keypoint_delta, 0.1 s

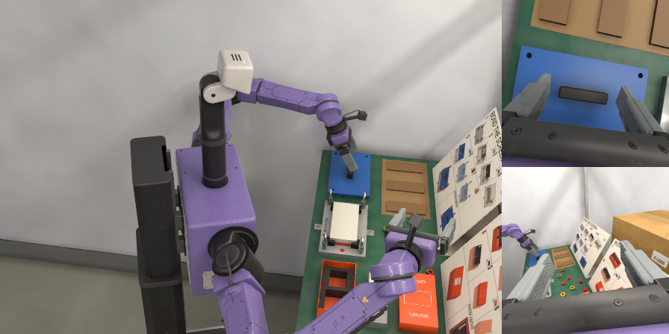R 368 903 1042, 50 7 87, 86 -15 -48, 94. L 339 1252 1758, 47 88 -8, -16 -1 -99, 94. Base. Camera 1325, 0 59 81, 100 0 0

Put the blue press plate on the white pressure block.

R500500500 L499504500500499500501499500 B500500500
